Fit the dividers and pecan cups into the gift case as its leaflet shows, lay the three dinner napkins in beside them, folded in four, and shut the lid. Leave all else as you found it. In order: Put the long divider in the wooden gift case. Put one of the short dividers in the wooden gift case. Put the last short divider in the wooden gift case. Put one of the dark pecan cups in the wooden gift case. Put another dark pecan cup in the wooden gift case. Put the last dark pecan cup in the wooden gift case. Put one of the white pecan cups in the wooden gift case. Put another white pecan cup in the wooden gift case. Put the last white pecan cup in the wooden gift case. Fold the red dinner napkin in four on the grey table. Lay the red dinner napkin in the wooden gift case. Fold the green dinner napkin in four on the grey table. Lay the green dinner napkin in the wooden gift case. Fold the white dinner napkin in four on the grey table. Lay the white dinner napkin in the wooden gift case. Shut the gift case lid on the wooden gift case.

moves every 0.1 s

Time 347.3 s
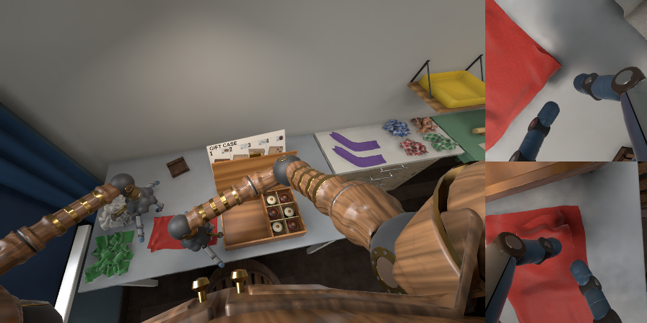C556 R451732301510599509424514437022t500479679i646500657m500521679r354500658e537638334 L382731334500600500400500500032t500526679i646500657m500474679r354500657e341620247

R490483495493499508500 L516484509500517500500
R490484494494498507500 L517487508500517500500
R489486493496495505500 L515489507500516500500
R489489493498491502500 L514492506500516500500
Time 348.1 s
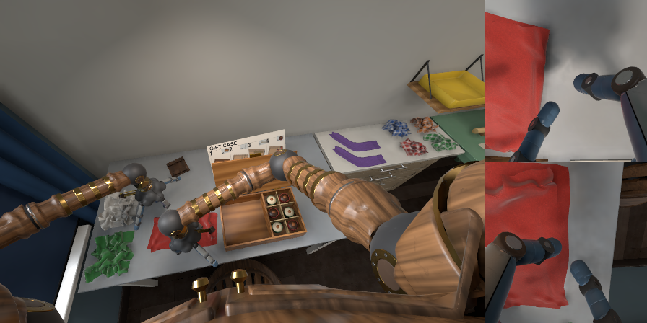C556 R439721294500600500439501421022t500479679i646500657m500521679r354500658e533634337 L395723341500600500414500551032t500526679i646500657m500474679r354500657e340611262

R495496495500494501500e489493503 L508497502500508500500
R498497497500497501500 L505498501500505500500
R500498498
R501499499500499500500
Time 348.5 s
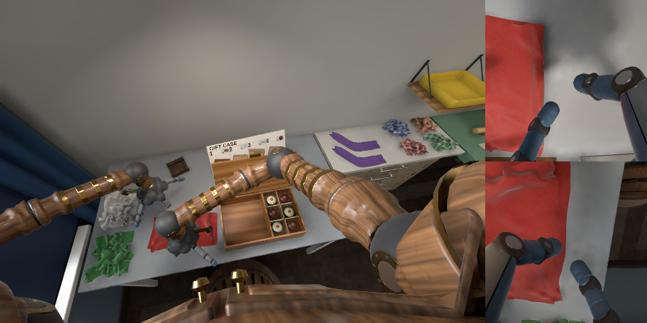C556 R438720293500600500442500418022t500479679i646500657m500521679r354500658e530632337 L396723341500600500418500557032t500526679i646500657m500474679r354500657e340610265

R501500499 L501499499
hold
hold
Lt500512504i495500504m500488504r505500504
Lt500539508i484500512m500461508r516500512
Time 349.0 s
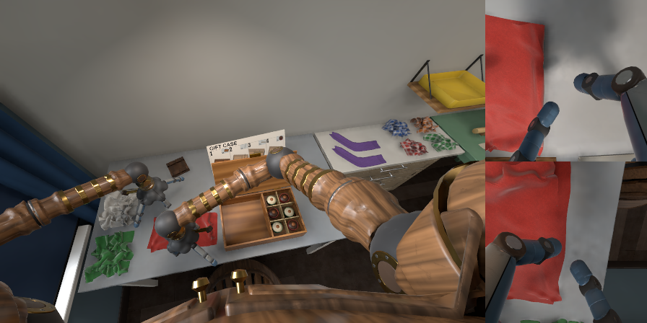C556 R438720293500600500443500418022t500479679i646500657m500521679r354500658e530632338 L396723341500600500418500557038t500529680i645500659m500471680r355500658e340610265

Lt500563504i472500517m500435504r527500518
Lt500562497i471500516m500433496r529500516
Lt500542493i479500510m500454492r521500511
Lt500522494r511500505
